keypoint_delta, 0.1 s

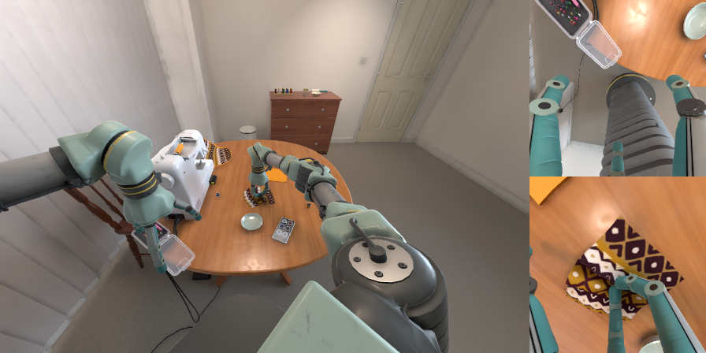R -29 600 654, -1 100 2, 38 2 -93, 68, tips 0 -112 126, 7 0 143, -8 0 143. L -242 379 264, 0 100 0, 69 0 72, 142, tips 0 82 147, 71 -41 147, -71 -41 147. Camera 613, 0 60 80, 100 0 0

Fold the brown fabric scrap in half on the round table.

R503494496505500486494500513t500500500i491499495m508499496 L500500500500500500500500500
